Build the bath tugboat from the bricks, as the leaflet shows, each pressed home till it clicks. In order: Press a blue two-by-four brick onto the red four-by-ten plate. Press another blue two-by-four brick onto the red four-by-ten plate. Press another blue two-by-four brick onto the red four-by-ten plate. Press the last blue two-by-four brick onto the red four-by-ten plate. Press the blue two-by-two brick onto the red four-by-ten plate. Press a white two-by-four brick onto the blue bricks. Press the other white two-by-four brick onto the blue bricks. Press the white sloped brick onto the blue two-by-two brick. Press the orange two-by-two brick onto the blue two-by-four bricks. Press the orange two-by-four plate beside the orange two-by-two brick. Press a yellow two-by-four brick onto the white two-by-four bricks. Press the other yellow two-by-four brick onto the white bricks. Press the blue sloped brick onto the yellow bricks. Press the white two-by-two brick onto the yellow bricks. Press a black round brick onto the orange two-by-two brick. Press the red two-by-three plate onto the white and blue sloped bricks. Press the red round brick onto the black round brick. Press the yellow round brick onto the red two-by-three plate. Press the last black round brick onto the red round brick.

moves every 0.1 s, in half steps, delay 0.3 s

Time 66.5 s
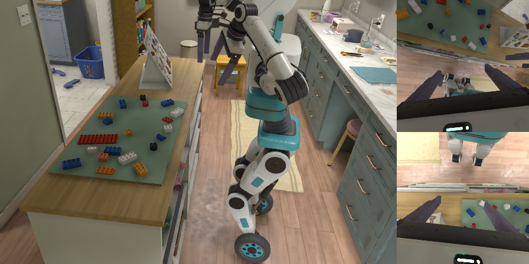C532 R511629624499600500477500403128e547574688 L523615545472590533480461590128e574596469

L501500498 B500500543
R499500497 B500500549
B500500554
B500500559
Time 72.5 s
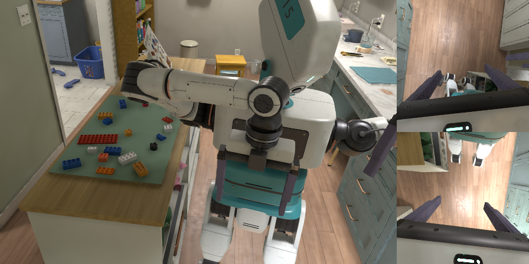C532 R535629378500600500596500473128e472574418 L614616387466590474409461484128e692596436

B500500490
B500500479
L498500499 B500500468
L497500498 B500500458
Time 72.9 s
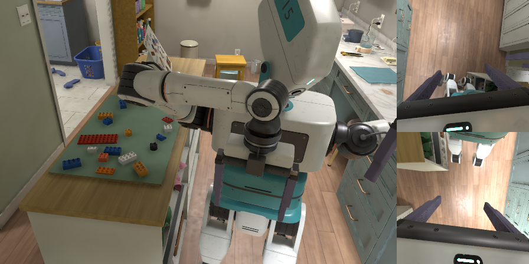C532 R534629375500600500596500472128e471574414 L613615384466590474409461484128e691596432

R499500502 B500500449
B500500441
R497500501 B501500435
L498500499 B501500429
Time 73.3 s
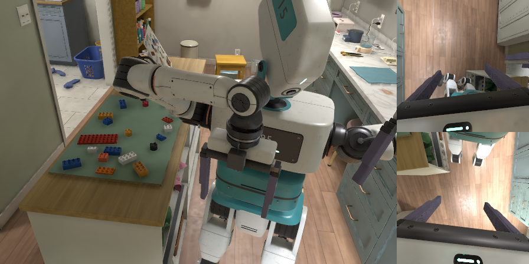C532 R524629379500600499592500462128e467574423 L603615379463590477408461494128e687596420

B500500425
B499500424
B500500424
B500500424
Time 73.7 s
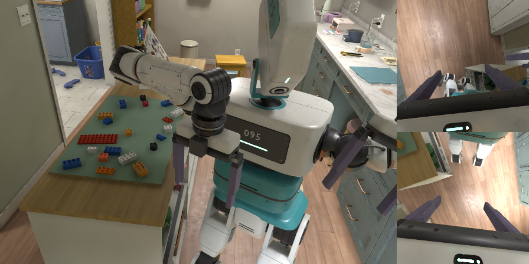C532 R507629389500600500582500443128e460574443 L584615372459590486409461514128e676596396

B500500427
B500500432
B500500438
B500500445
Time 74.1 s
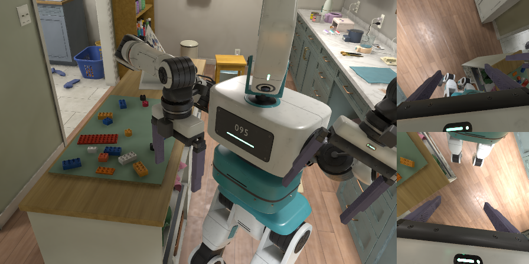C532 R491629404500600500567500426128e458574468 L562615369457590496415461535128e657595372

B500500453
B500500462
R501500498 L503500499 B500500473
B500500484
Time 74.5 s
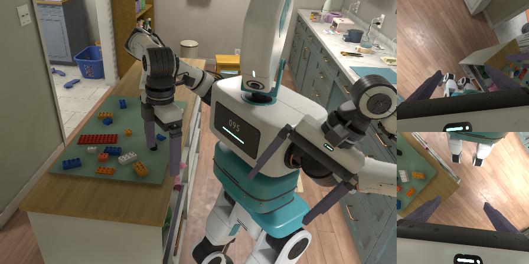C532 R482629417500600500554500416128e460574488 L546615371457590503422461548128e637595355

R502500497
hold
hold
hold
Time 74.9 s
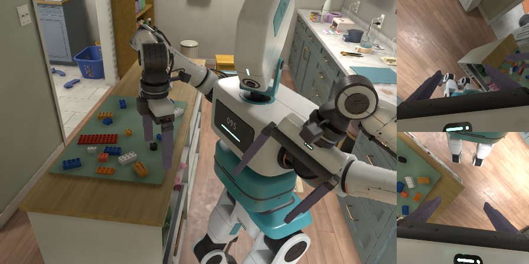C532 R478629424499600500546500411128e463574497 L538615373457590507426461555128e627596349

R498500503
R492502518500504500500
R485504540500508500500
R473506565501514498500
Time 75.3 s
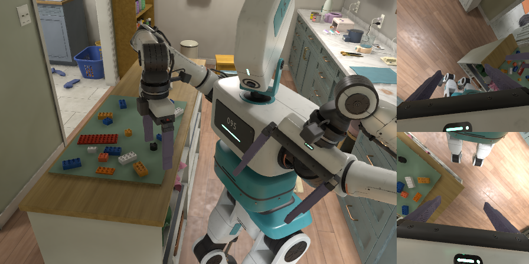C532 R478629424499600500546500411128e463574497 L538615372457590507426461555128e627596349

R465508583501520498500
R460510592500520500500e490514595
R458512596500520500500e497516599
R460512595502522501500e500522594
